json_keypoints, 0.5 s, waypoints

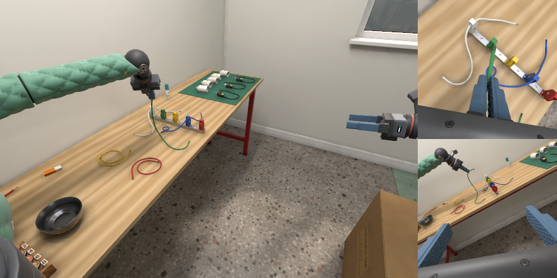R 859 -89 1066, 10 97 -20, 96 -15 -24, 110. L 813 690 1009, 45 23 -86, 49 -87 2, 5. Camera 141 44 1405, 72 38 -58, 46 -89 0
{"right": {"points": [847.5, -205.6, 1089.7, 797.1, -79.1, 1080.8, 921.9, -98.3, 1050.2]}, "left": {"points": [759.4, 662.9, 1112.8, 819.5, 679.3, 1009.5, 807.4, 700.9, 1008.9]}}

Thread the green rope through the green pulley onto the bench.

{"right": {"points": [847.2, -205.8, 1089.5, 796.8, -79.2, 1080.8, 921.7, -98.4, 1050.2]}, "left": {"points": [761.0, 729.0, 1015.8, 829.4, 727.0, 916.7, 826.8, 746.9, 916.5]}}
